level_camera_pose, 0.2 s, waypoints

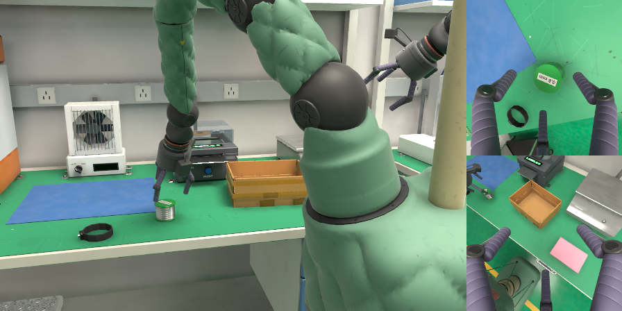R 371 115 1069, -56 66 50, 30 -40 87, 102. L -180 378 1050, -25 91 32, 97 20 17, 91. Camera 463, 0 26 97, 100 0 0
R593529517444566550530460587102 L455594513475591532597520517091

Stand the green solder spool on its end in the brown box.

L453606515476591533597520516091
